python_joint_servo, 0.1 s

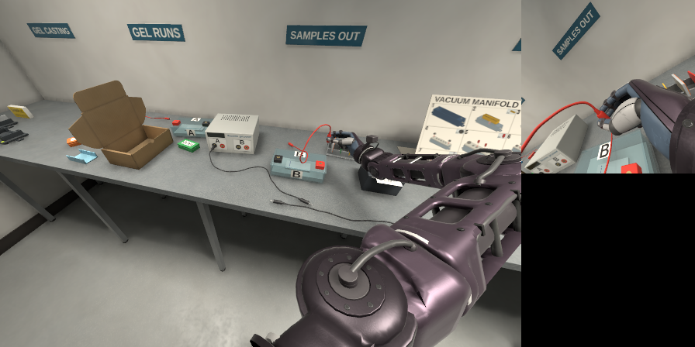R joints 71 118 -108 84 83 32 101, 290 -685 169, 98 14 -13, 15 -99 6, 8, tips 12 26 104, 19 47 105, 5 47 105, -9 36 47, -18 35 43. Torso joints 622. Base. Head -50 40. Camera 103 -69 503, 49 -58 -65, -77 -64 0
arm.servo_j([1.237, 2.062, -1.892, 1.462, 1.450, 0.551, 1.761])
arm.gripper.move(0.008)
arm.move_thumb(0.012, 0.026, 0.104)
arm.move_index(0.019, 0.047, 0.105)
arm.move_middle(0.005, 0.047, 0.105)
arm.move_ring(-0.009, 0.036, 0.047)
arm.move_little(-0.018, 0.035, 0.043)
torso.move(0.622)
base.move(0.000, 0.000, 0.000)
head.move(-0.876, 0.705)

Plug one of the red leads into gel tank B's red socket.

arm.servo_j([1.275, 1.989, -2.025, 1.396, 1.462, 0.677, 1.865])
arm.gripper.move(0.000)
arm.move_thumb(0.013, 0.037, 0.101)
arm.move_index(0.018, 0.041, 0.102)
arm.move_middle(0.005, 0.042, 0.103)
arm.move_ring(-0.009, 0.036, 0.046)
